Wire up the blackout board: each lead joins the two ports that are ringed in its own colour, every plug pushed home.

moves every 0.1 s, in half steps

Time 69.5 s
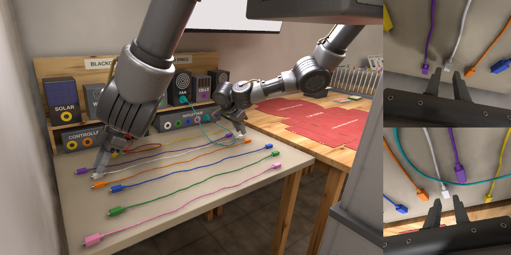C522 R557602490545585527448500585025e601531451 L428603409457585470556499417025e473532356

R500536500 L500536500500496500500
R500526500 L500526500
R500514500
hold
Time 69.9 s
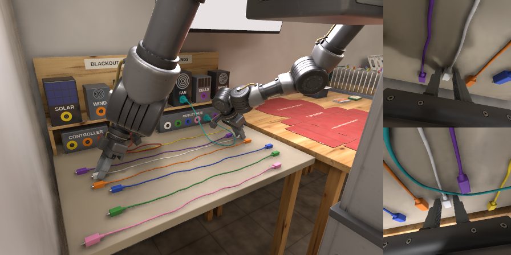C522 R557607490545585527448500585025e598531449 L428607409457585469557499418025e476533359

hold
R501500499500500500475 L500500500500500500475
hold
R500500500 L500500500
hold
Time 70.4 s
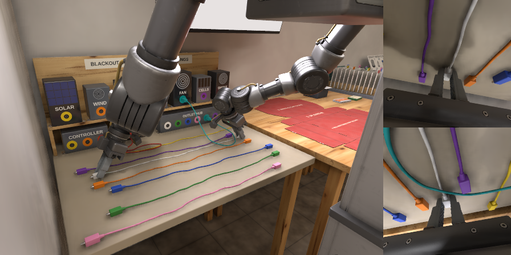C522 R557607490545585527448500585014e598532449 L428607409457585469557499418014e476533359

hold
hold
R499478499 L500482500
R491458495500498500500 L499464499
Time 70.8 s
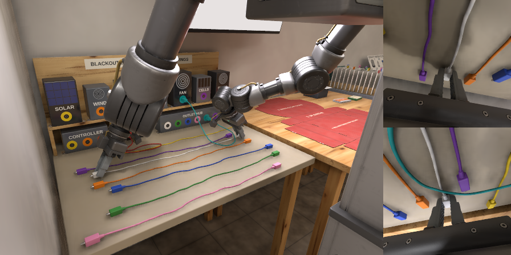C522 R556604490545585528448500585014e599532450 L428605409457585469557499418014e475533359

R473450485500494500500 L496454493500498500500
R451458470500488500500 L491458486500494500500
R437470459500482500500 L485466481500492500500
R432480452500476500500 L482476478500490500500
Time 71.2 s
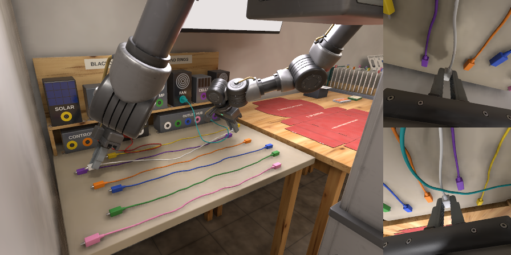C522 R547597483542585532439500580014e597530451 L426597406459585468560499420014e471531354

R442484451500472500500 L489480476500490500500
R455484452500470500500 L495480473500492500500
R476486455500468500500 L503482467500492500500
R490486455500464500500 L510484466500492500500
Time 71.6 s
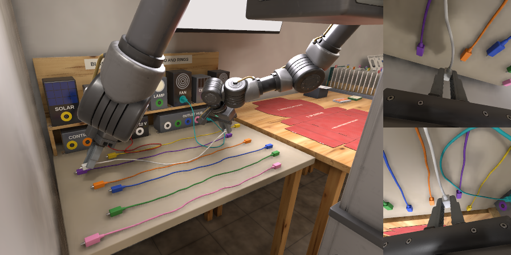C522 R538594474534585541423500564014e594530449 L425593400461585466565499424014e468530350

R504484452500462500500 L516486463499492501500
R513480452499464499500 L520484461499492501500
R521480451499466499500 L523484458500494500500
R524480454500468500500e547504514 L524486460500494500500
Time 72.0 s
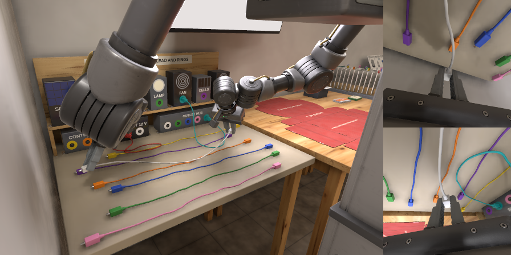C522 R541590464522585548409500542014e602531452 L429590392462585464569500427014e466529341

R520484464500474500500 L520490467
R513488477500482500500 L515492478499496499500
R505494489499490499500
R501498496 L500500497
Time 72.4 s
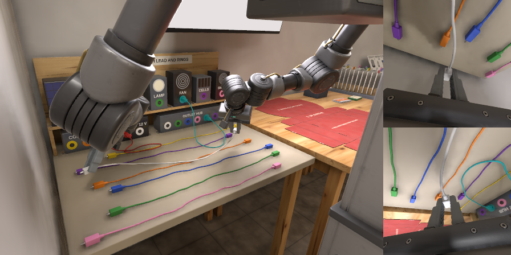C522 R543588459517585550405500531014e608531454 L432589388463585462570499429014e465528337

hold
hold
hold
R493496507500496500500 L506492517504506498500
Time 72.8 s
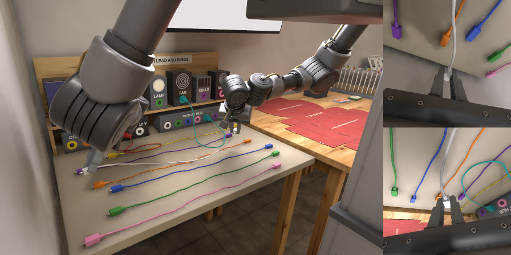C522 R543588459517585550405500531014e608531454 L432589388463585463570499429014e465528337

R486492515500492500500 L511486538507514496500
R477488522499486499500 L519478565510522493500
R471486525499482499500 L525474579511528491500
R467482526500480497500 L529472583514532491500
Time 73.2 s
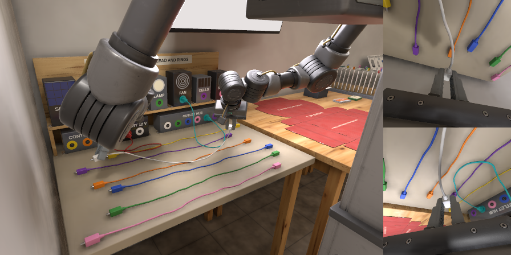C522 R538585464512585551402502521014e607531455 L436584401463589475557501418014e466529340

R467482524500482497500 L530472576515534492500
R465482522500482494500 L533474570515534495500
R467484521500480494500 L534476563514534497500
R467484518500480494500 L536480558513534498500
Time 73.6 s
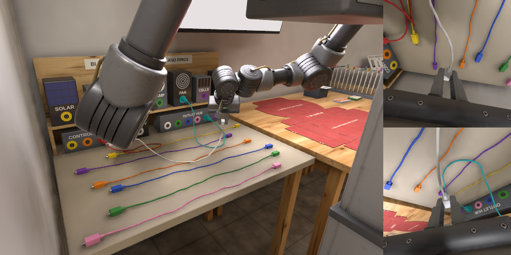C522 R531582468509585552400505507014e603529456 L442579416462592493536508407014e470531344

R467484518500480494500 L538482553513534498500
R465482519500482494500 L540482548513534501500
R465482519501482496500 L540484546513536501500
R465484517501480496500 L539486543511536502500
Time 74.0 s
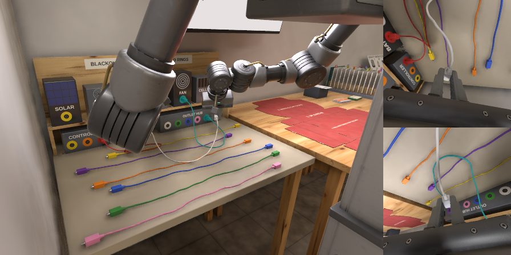C522 R524578472505584553401509494014e599528457 L450576425462592511512517402014e474533344

R464484515501480496500 L539488543511536502500
R462482519501480496500 L539488543511534502500
R464482521501482496500 L541490544511534502500
R467484521501482496500 L542490548511536502500
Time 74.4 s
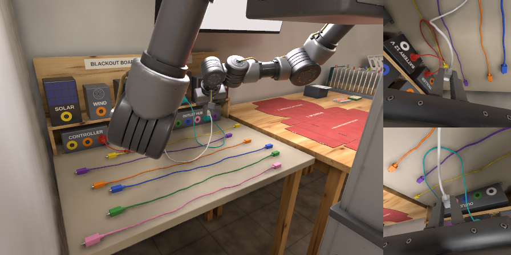C522 R517575476500584554403513481014e594526457 L459574434465590527487524404014e481536344

R471486516500486497500 L538490550513536501500
R482490510501492499500 L535492547511532500500
L528494540508524500500
L518496525504514501500
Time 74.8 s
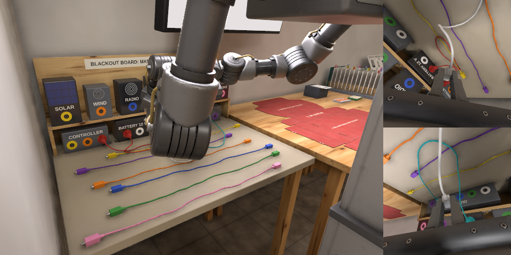C522 R514573478498584555404514476014e591524458 L465572444472588540468531410014e496541348

hold
hold
R500500500
hold
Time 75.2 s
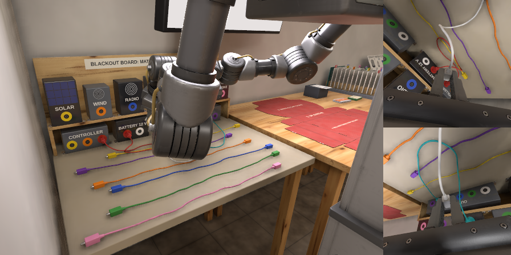C522 R514573478498584555404514476014e592524458 L465572444472587540467531411014e497541348

hold
hold
hold
R500500500
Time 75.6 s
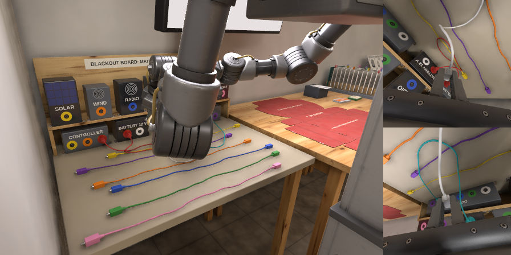C522 R514573478498584555404514476014e592524458 L465572444472587540467531411014e497541348

hold
hold
hold
B500500503
B500500513
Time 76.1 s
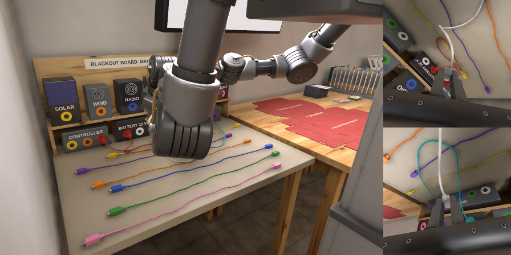C522 R513573478498584555404514476014e592524458 L465572443472587540468531410014e497541348

B500500528
B500500543
R497500497 L497500497 B500500555
R497500497500498500500 L497500497 B500500565
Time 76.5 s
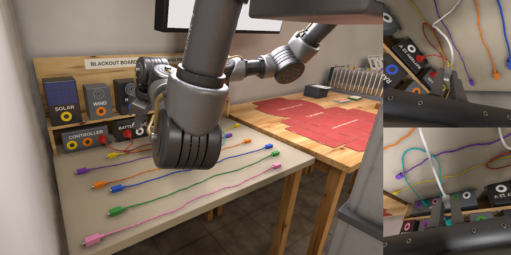C522 R498574468491584554408514463014e581524459 L455572427467587536480531407014e499541339

B500500571
L500498497 B500500574
B500500575
B500500573
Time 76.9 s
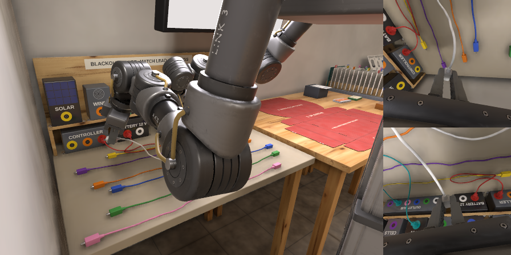C522 R478574448479584551419514443014e560525457 L444572399460587528501531405014e507541322

B500500567
L501500502 B500500560
B500500548
B500500535
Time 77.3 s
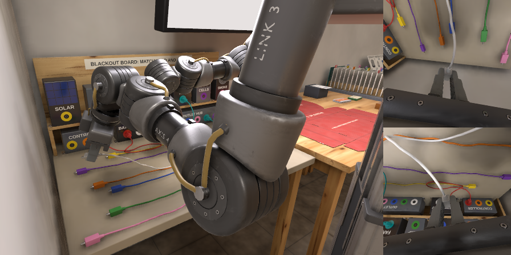C522 R465573430471584547429514431014e544525452 L440572376456587521516531406014e515541310

B500500520
L501500504 B503500508
R503500503 L502500506 B514500501
R501500504 L499500504 B529500499
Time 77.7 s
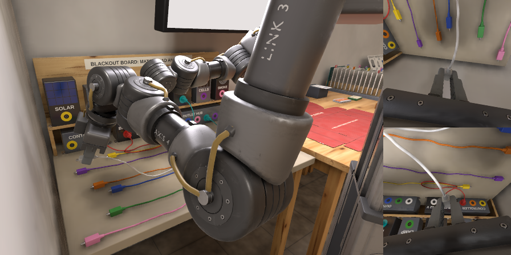C522 R462573428469583546431514429014e539525452 L438571375455587520518531407014e515541309

R495504505499502498500 B541500499
B543500499
B535500500
B520500500
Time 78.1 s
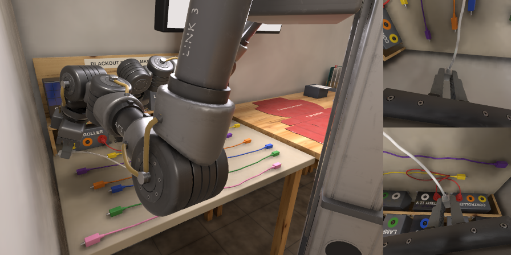C522 R445575437471584546430514430014e524525459 L421573383456588519519530406014e500541316

B506500494
R514490492 B499500481
R512492497 L512492497501502502500 B498500463
B499500447
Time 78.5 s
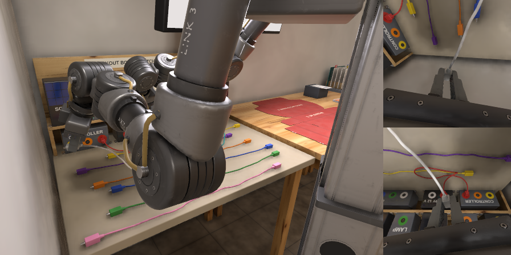C522 R452573443473583548425514435014e528525461 L424571391457587524511531406014e496541320

L492506509 B501500435
B501500431
R503500501 B500500432
R505496497 B500500437
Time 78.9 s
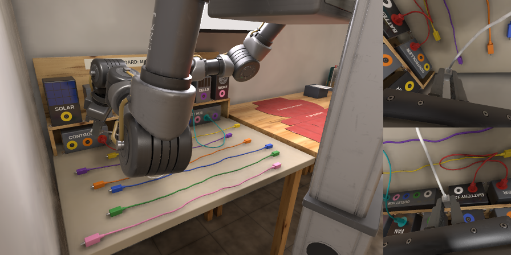C522 R467574465484584552414514451014e546525466 L430572420463587531492530405014e487541334

B500500447
B500500462
R496502501 L496502501 B500500480
R496500498
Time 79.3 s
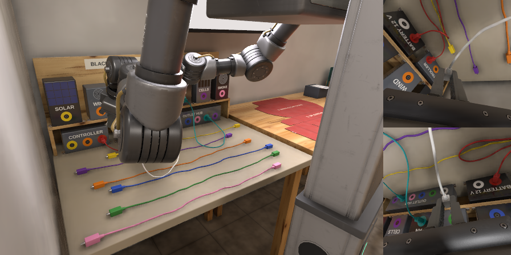C522 R477574474489584553410514459014e557525467 L435572432466587534483530406014e483541343

L499498496502500499500
R499498496
hold
hold
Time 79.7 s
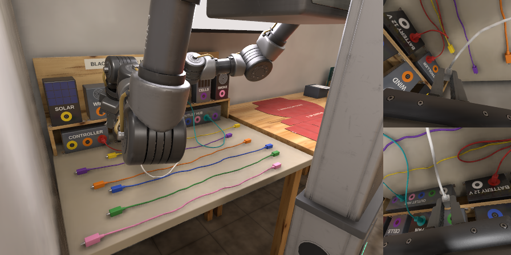C522 R476573473489584554410514459014e556525467 L435572431466587535483531406014e485541343

hold
hold
hold
hold
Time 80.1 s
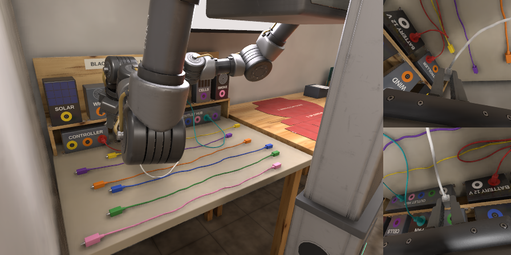C522 R476573473489584554410514459014e556525467 L435572431466587535484531406014e485541343

hold
R506508508 L511512519504508505500
R511516515498498501500 L522524541507516510500
R518526524497496500500 L531534559511524512500
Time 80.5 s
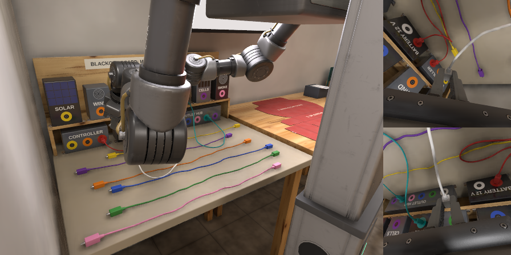C522 R478576475488584553410514458014e558525468 L437575436465585540476533409014e485541343

R521530532497496500500 L531536566511530512500
R523534535499496498500 L531538569510534507500
R525536534499494498500 L525538568510536503500
R518538529500492497500 L523538565509536498500
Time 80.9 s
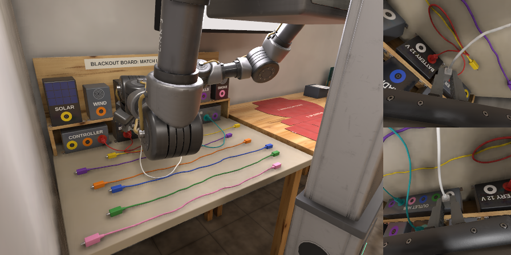C522 R482582481487585552412514455014e564526470 L442582449471580552456537418014e492542350

R515542527502492496500 L525538561509536496500e496494542
R507544522502492496500 L525540558508534494500
R501548522503492498500 L526542555510536493500
R497548520502494499500 L529544553510536493500
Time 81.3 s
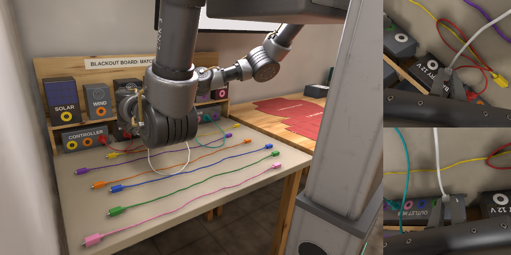C522 R483592487486584553415517450014e565526472 L448592462490577563437544436014e489540359

R496548518500494500500 L529546550508534491500
R496542515501494502500 L531544546507532492500
R495534511501494502500 L528538539506528495500
R498520507 L517524523505516496500
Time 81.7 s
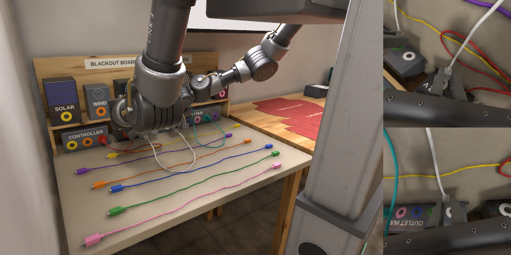C522 R483601490484584552417517447014e563525471 L454601471507574567427550453014e482536369

hold
hold
L500498497
hold
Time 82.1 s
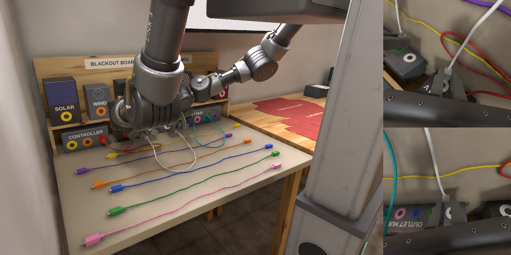C522 R483601490484584552417517447014e563525471 L454601471508574567427550453014e480535370

L500500500
hold
R499500498 L500500503
hold
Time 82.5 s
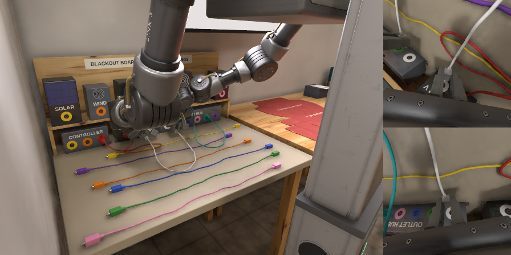C522 R482601490484584552417517447014e563526471 L454601471508574567427550453014e480535370

hold
hold
R491500514 L491500512
R482498526 L482500523
